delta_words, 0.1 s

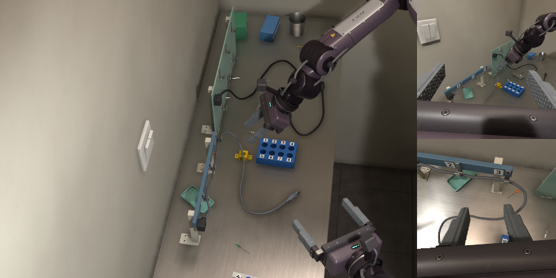R 20 1374 1141, -66 75 -6, -9 0 100, 45. L 153 1162 733, -46 7 89, 89 9 45, 110. Camera 2381, -5 77 63, 100 7 0

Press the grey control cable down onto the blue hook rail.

R left 27 down 6 near 38 cw 4 tipright 2 close 20 L left 1 tipaway 0
